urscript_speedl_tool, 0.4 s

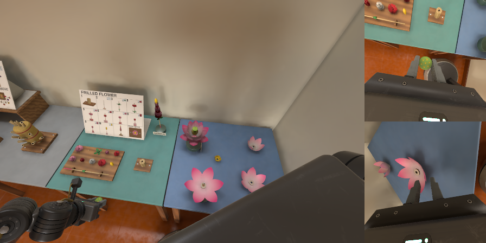R 370 844 227, 12 81 58, -16 59 -79, 26. L -323 678 163, 9 90 43, 98 -1 -19, 29. Base. Head -24 50. Camera 1637, 0 77 64, 100 0 0

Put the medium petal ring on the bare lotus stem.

speedl(in_tool([0.000, -0.001, 0.086, 0.03, 0.00, -0.03]), a=5) # right
rq_move(195) # right
speedl(in_tool([0.000, 0.000, 0.000, 0.00, 0.00, 0.00]), a=5) # left
rq_move(254) # left
set_base([0.000, 0.000, 0.000])
set_head([0.00, 0.00])
